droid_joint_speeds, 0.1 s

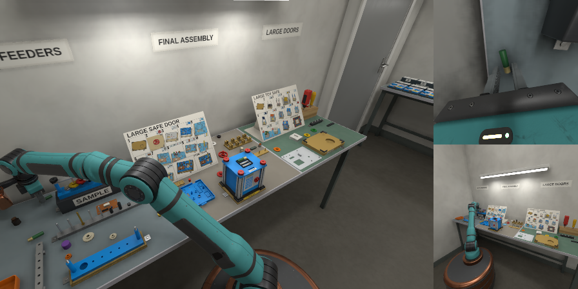R joints -29 39 59 -4 74 -64, 931 475 24, 13 1 -99, -99 -8 -13, 26. Base. Camera -91 412 771, 57 -60 -56, -72 -69 1

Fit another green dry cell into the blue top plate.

[0.00, 0.00, 0.00, 0.00, 0.00, 0.00, 0.76, 0.000, 0.000, 0.00]
